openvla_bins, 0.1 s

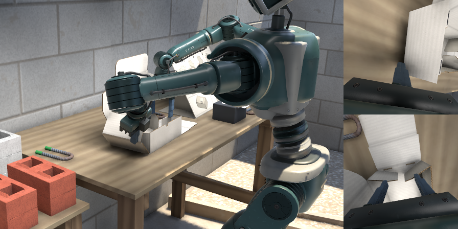R -40 -9 1796, -4 95 31, 88 18 -45, 71. L -126 84 1529, -11 71 70, 56 -54 63, 0. Base. Camera 1398, 4 -95 -30

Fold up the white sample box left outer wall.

128 128 128 128 128 128 164 128 126 128 127 129 124 1 128 128 128
